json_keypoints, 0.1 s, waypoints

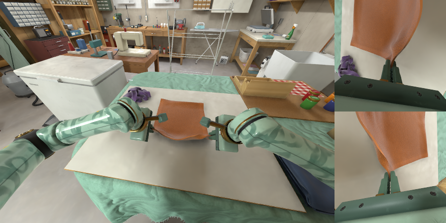R 482 -129 920, 50 15 -85, 86 1 51, 4. L 482 123 916, 49 -13 -86, -87 0 -50, 3. Base. Head 8 42. Camera 183 12 1299, 74 10 -67, 14 -99 0
{"right": {"points": [421.8, -146.0, 1022.1, 471.4, -128.7, 913.5, 492.5, -128.5, 925.9]}, "left": {"points": [423.1, 139.3, 1019.6, 472.1, 123.3, 910.6, 492.3, 123.4, 922.1]}, "base": [0.0, 0.0, 0.000], "head": [0.140, 0.732]}

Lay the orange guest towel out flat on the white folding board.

{"right": {"points": [397.1, -146.3, 995.3, 438.3, -128.8, 883.5, 456.4, -128.7, 892.0]}, "left": {"points": [388.5, 139.2, 987.9, 437.7, 123.4, 879.1, 455.6, 123.4, 889.1]}, "base": [0.0, -0.9, 0.000], "head": [0.124, 0.728]}
